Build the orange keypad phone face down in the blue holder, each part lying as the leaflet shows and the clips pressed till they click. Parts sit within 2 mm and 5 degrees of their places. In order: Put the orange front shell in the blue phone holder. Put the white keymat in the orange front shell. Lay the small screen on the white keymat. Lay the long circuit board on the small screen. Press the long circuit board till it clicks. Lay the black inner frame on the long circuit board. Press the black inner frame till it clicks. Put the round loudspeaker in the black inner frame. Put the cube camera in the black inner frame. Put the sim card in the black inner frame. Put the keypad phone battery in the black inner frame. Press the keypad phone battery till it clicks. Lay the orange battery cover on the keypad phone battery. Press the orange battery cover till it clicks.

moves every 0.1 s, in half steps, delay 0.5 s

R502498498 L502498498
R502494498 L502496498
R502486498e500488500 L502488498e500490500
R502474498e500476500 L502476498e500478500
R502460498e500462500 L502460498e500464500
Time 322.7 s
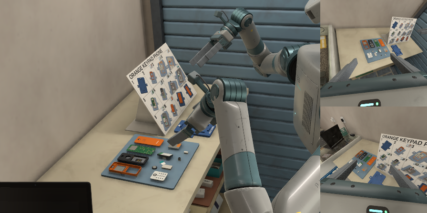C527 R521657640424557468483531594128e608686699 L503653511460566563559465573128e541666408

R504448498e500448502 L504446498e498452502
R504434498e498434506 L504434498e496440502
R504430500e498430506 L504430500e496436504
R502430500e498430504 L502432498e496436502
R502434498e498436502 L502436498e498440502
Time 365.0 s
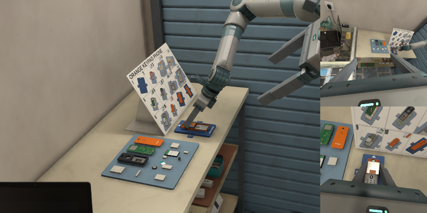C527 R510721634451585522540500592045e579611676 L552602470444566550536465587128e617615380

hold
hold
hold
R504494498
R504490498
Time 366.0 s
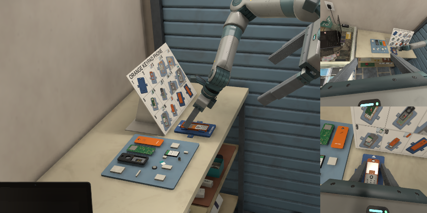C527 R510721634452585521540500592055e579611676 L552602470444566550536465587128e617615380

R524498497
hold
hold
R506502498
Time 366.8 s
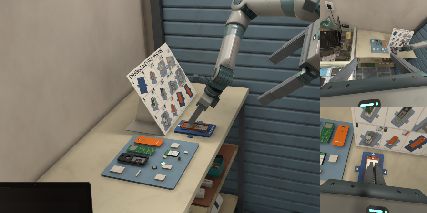C527 R513720634452585521540500592007e580610677 L553602470444566550536465587128e617615380

hold
hold
R502500500
hold
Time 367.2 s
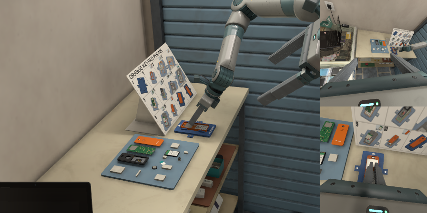C527 R514721633452585521540500592007e580611677 L552602470444566550536465587128e617615380

hold
hold
hold
hold
hold
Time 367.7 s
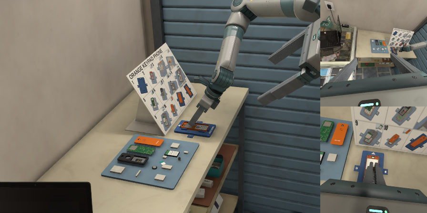C527 R514722634452585521540500592007e580611676 L553602470444566550536465587128e617615380

hold
R500482498
R500464498
R498436498
R494416494
R467424473
R436446451500500502540e457500474
R407472428500498502540
R391490420502498502533
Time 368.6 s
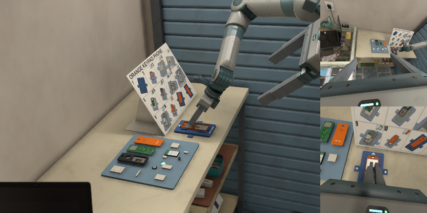C527 R513721633452585521540500592007e580610677 L552602470444566550536465587128e617615380

R385498413
R385502411
R385502411
R385502411500498502500
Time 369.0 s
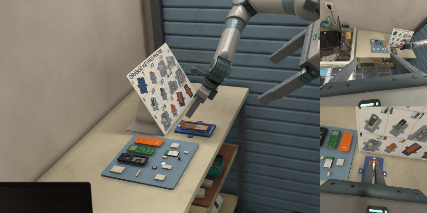C527 R510710631451585521540500592022e580607677 L553602470444566550536465587128e618615380

R385504411e414528400
R387510413
R393518418
R405528426
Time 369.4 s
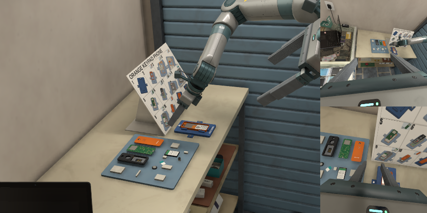C527 R492709618451585521539500592055e567612667 L552602470444567550536465587128e617615380

R426532443
R448528458
R471520477
hold
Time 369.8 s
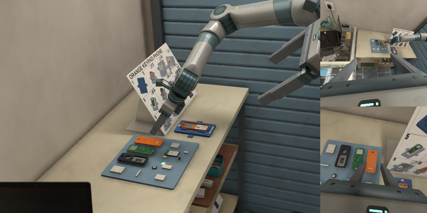C527 R474711605451584521539500592055e553617653 L553602470444566550536465587128e617615380

hold
hold
hold
hold
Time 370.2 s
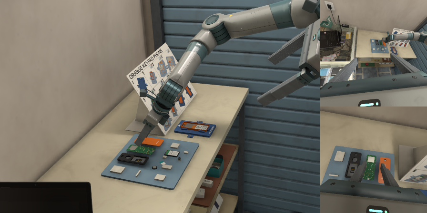C527 R460715595451584521539500592055e545622639 L552602469444566550536465587128e617615380

hold
hold
hold
hold
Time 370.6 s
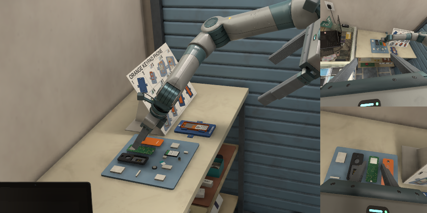C527 R459717594450584521539500592055e544623637 L553602469444566550536465587128e617615380

R502496502
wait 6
R502508500
R502516500
R504524498
R502524498
R502522498
R502520498
hold
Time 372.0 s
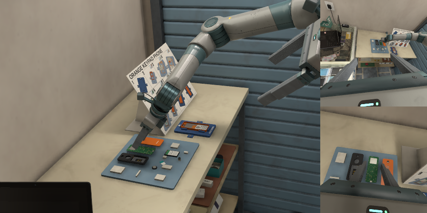C527 R459717594450584521539500592055e544623637 L553602469444566550536465587128e617615380

hold
hold
hold
R502498500502500502487
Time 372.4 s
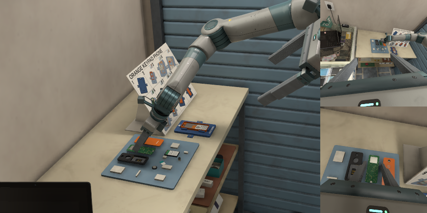C527 R459721594450584521539500592055e544625635 L553602469444566550536465587128e617615380

hold
hold
R502498500500500500495
hold
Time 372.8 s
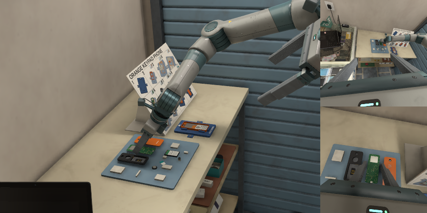C527 R459723594450584521539500592055e544626635 L553602469444566550536465587128e617615380

hold
hold
R502484500
R504468500
R512442504
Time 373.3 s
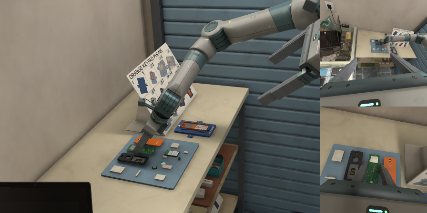C527 R459723594450584521539500592045e544626635 L553602469444566550536465587128e617615380

R528426509
R561432518e522458557
R595452530
R620476541
R630490549
R630496559
